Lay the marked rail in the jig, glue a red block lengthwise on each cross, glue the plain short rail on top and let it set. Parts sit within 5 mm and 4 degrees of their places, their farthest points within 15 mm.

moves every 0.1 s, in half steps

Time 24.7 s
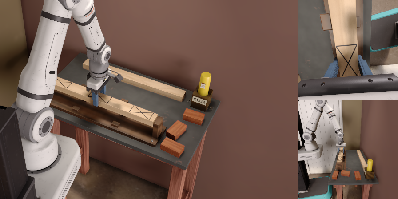C543 R471801567500600500459500409045e451660528

R502550501
R502550501
R500542500
R500534500
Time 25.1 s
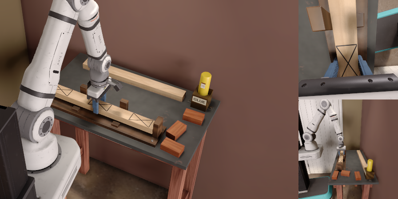C543 R471811567500600500459500409045e455666536

R500524500
R500518500
R500508500
hold
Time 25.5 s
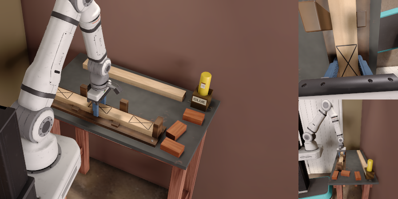C543 R472814567500600500459500409045e457668539

hold
R500502500500500500513
R500500500
hold
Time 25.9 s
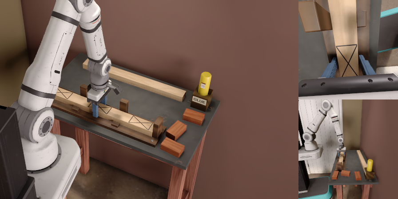C543 R472814567500600500459500409058e457668539

hold
hold
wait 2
R500484500
R503464500
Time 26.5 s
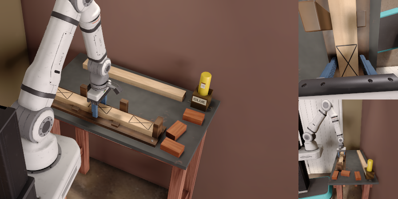C543 R471814567500600500459500409058e457668539

R518444503
R540434507
R568432516
R586436519500500500497
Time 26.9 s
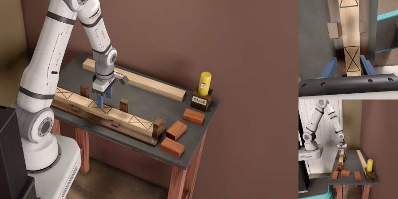C543 R479801569500600500459500409058e455662530

R599444521
R605450523
R606456525
R606458525
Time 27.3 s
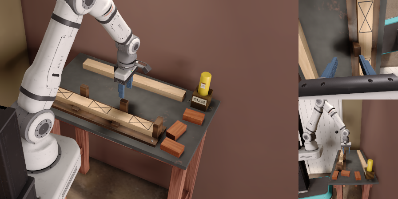C543 R499791574499600500459500409055e461662526

R608462523
R609464524
R609466524
R609468524
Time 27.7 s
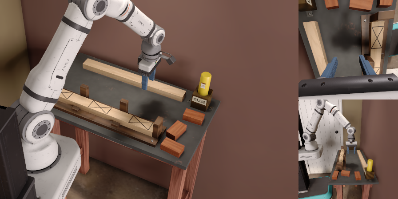C543 R521783579499600500459500409055e470667527

R612470524
R614472525
R611476525
R611478525
